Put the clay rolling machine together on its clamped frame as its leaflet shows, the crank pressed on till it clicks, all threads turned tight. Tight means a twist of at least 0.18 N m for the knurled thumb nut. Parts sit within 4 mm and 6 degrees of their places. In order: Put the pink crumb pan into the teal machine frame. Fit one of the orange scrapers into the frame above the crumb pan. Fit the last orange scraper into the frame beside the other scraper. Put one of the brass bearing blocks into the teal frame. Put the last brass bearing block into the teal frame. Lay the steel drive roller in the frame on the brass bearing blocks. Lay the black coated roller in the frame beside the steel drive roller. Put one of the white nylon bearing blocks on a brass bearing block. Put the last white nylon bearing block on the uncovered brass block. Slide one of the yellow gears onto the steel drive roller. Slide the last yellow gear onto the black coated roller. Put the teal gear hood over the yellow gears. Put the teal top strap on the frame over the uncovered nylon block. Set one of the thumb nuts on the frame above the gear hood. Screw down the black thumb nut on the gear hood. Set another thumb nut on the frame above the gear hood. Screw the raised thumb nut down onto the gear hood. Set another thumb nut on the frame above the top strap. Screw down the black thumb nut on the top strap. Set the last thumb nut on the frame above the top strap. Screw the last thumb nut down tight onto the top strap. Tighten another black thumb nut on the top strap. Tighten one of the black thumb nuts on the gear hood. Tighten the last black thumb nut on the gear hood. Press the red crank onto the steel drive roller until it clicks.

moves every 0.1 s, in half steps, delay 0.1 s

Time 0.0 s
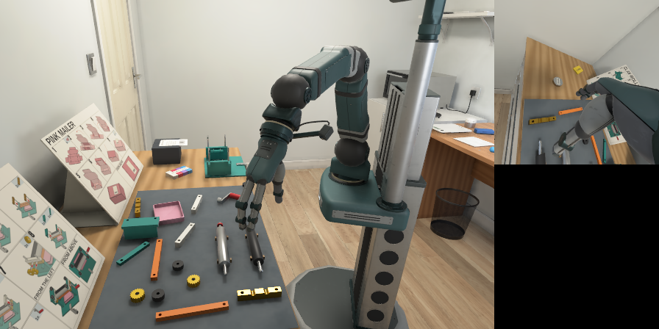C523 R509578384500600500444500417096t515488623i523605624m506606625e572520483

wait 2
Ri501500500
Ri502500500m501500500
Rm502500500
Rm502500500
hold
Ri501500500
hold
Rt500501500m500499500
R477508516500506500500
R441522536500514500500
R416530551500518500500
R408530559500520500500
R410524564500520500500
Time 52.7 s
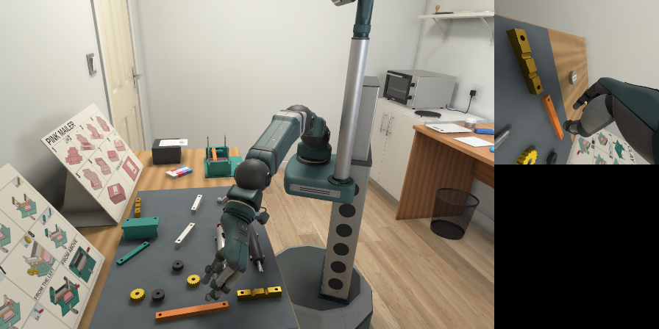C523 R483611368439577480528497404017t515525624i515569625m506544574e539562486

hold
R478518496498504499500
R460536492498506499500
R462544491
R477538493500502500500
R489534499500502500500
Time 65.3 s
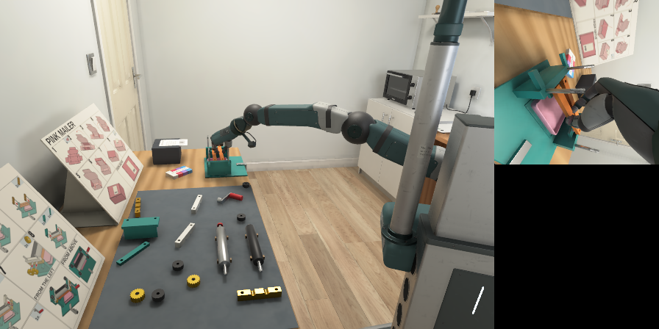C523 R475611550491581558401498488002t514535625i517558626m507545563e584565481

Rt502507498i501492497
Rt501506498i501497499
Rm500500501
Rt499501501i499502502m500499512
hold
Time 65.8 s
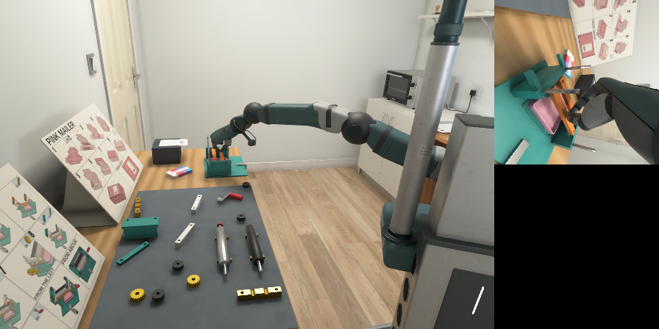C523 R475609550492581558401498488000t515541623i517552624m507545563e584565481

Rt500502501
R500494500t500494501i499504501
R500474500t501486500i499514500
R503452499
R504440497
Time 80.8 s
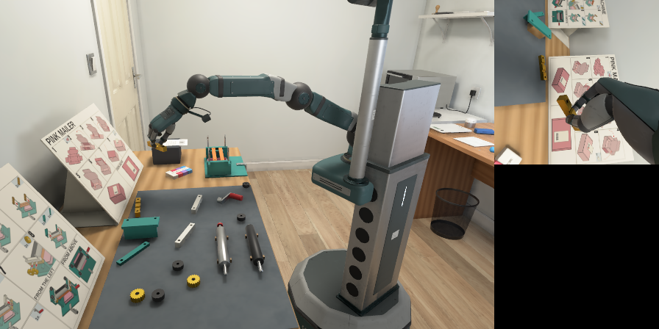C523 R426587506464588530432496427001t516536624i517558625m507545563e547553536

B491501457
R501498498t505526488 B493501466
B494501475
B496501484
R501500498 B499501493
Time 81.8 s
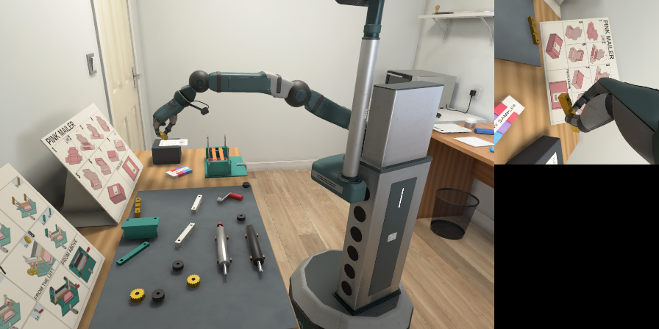C523 R421587537468588535422496438001t518536624i517558625m507545563e545552552

B541499480
R501498503 B548499477
B554499476
B559498475
B563498473
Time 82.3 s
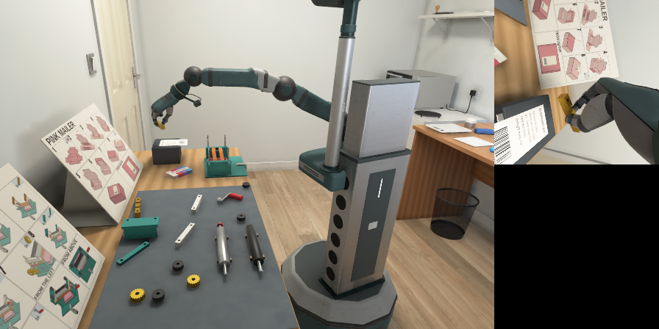C523 R410587574470588537418496443001t518536624i517558625m507545563e535552581

B566497473
B569497474
B572497474
B573497475
B573497475
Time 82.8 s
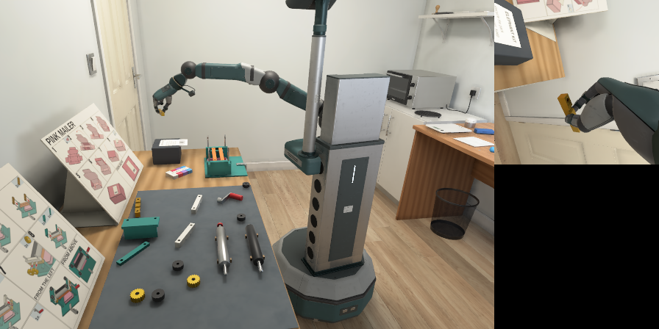C523 R399587630474588539413496451001t518536624i517558625m507545563e524552623

B573497477
B572498478
B570498478
B566498479
B563498480
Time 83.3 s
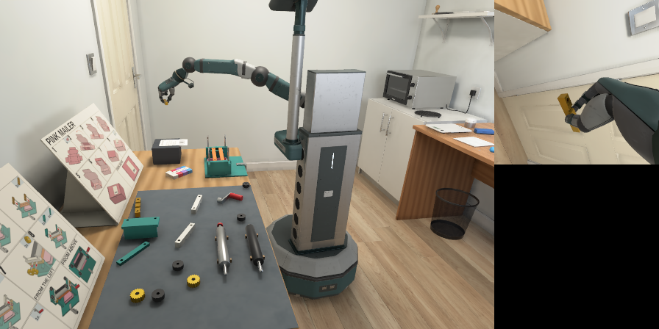C523 R393587679478588541409496459001t518536624i517558625m507545563e517552658

B558498482
R500498496 B553498483
B547499486
R501498498 B540499489
B534499490
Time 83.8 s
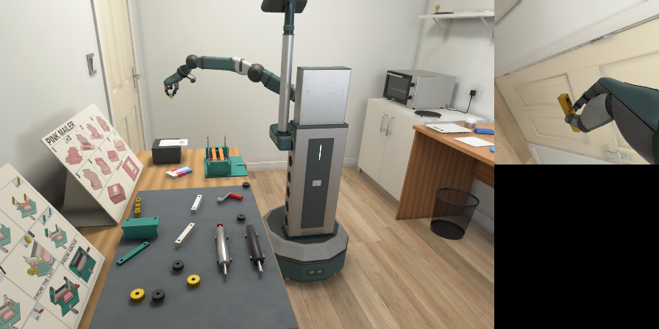C523 R390587723480588543406496465001t518536624i517558625m507545563e513553698

B526499491
B519499495
B511499497
B504499500
B501499504
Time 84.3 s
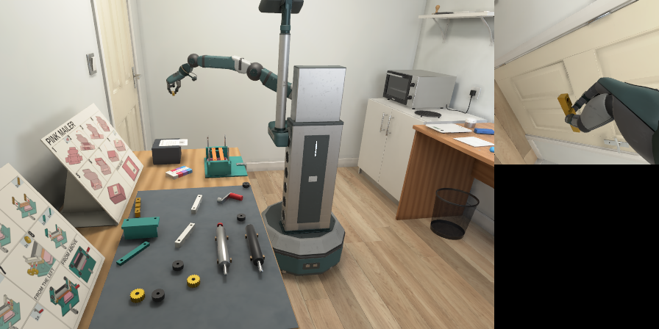C523 R390587736481588543406496467001t518536624i517558625m507545563e512553708

B502499510
Rt500526489 B504499517
B505499527
R502498496 B506499535
B507499543
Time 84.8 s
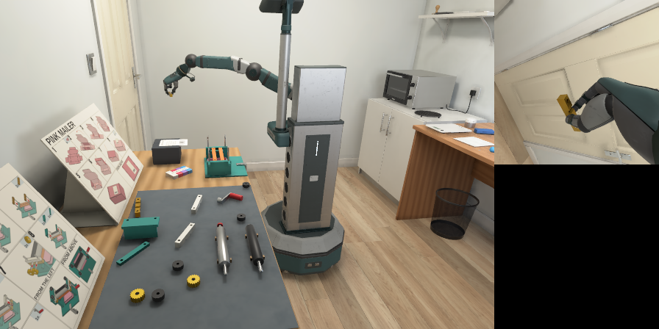C523 R387587725479588542408496461001t516536624i517558625m507545563e511553706

R500498500 B509500550
B510500557
R501498498 B511500563
Rt504526489 B512500568
R501498498 B513500574
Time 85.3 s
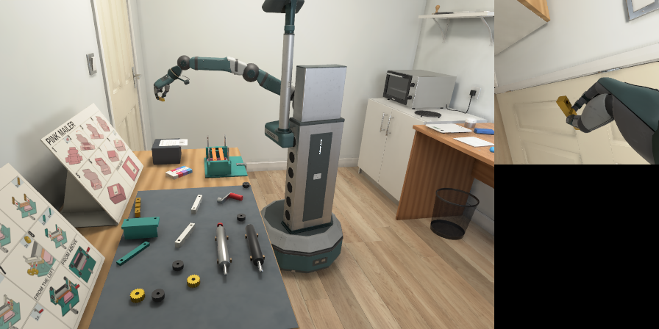C523 R381587689471588537417496444001t515536624i517558625m507545563e506553696

B513500579
B514500583
B515501586
R502498501 B515501589
B516501591
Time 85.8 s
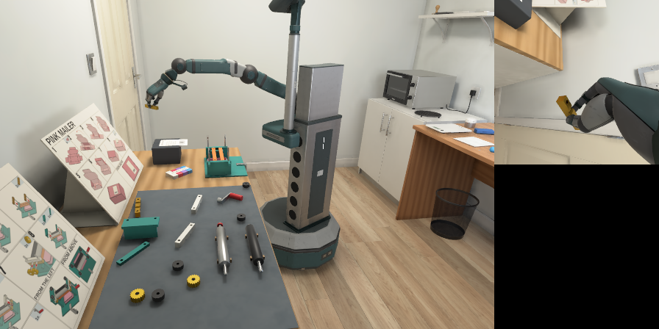C523 R385587633461588526439496421001t515536624i517558625m507545563e503553676

B516501591
R500498500 B516501591
B515501591
B515501590
Rt505526488 B515501587
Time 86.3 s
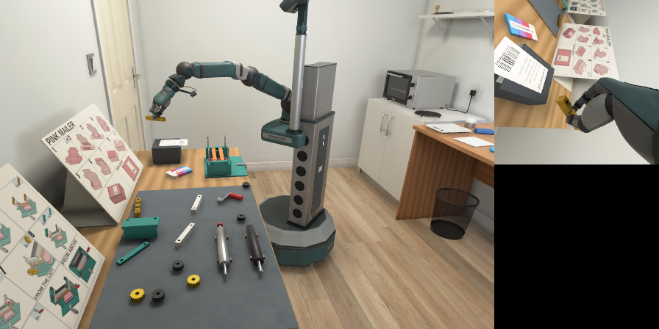C523 R405587584455588514464496407001t515536624i517558625m507545563e504553661

B515501584
B515501580
R502498501 B514501576
B512501571
B511501566
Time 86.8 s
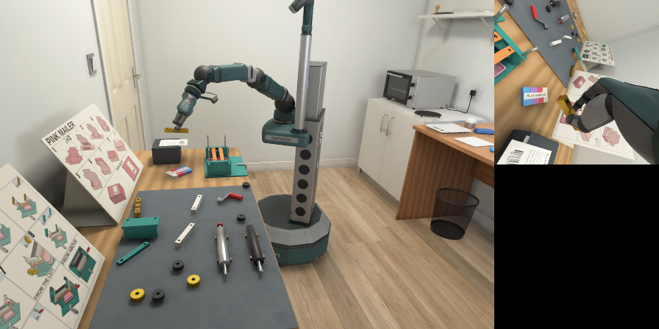C523 R437587544453588501492496400001t516536624i517558625m507545563e511553646

R500498500 B510500558
B510500551
R499498502 B508500545
R501498503 B507500538
R501498503 B505500530
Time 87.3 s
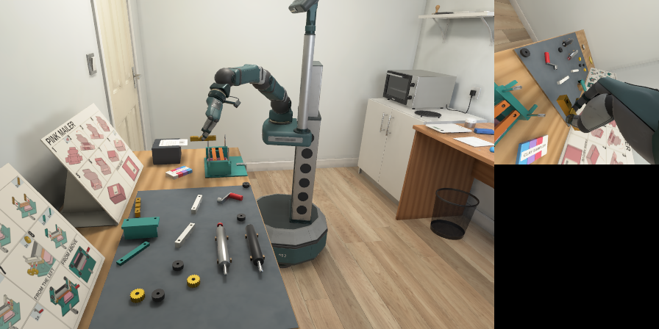C523 R464587523454588492511496401001t516536624i517558625m507545563e518553636

B504500521
B503500513
R499498502 B502500505
hold
hold
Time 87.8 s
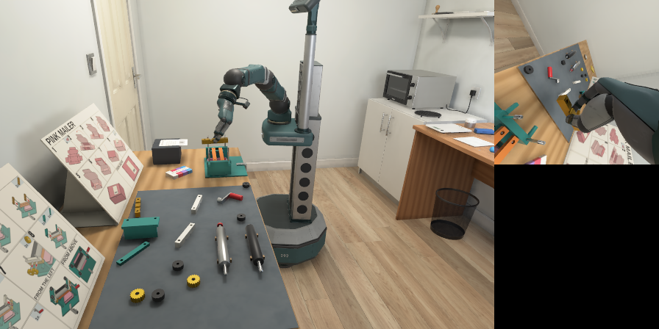C523 R473587518454588489517496401001t516536624i517558625m507545563e521552633

hold
R504498533498502499500 B500500500
R512498565496504498500
R516504574496506498500
R512532550499504497500
R504546524
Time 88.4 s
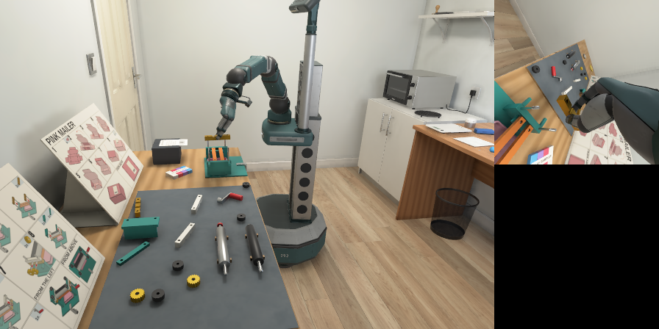C523 R475587528455588488514494401001t516536624i517558625m507545563e524537644

R500530509
R500512504
hold
R500500500
hold
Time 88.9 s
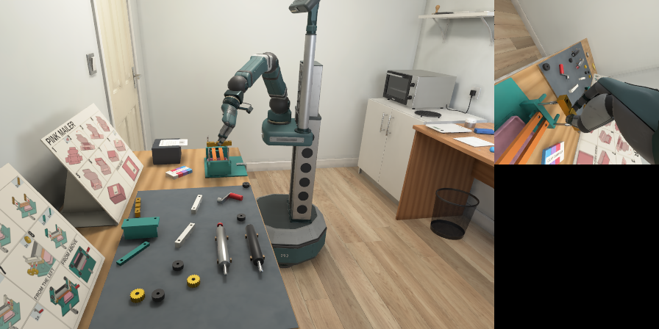C523 R476594531455589489513494401001t516536624i517558625m507545563e525535646

hold
R500504500
R500508500
R500512500
R499512502
R499510502
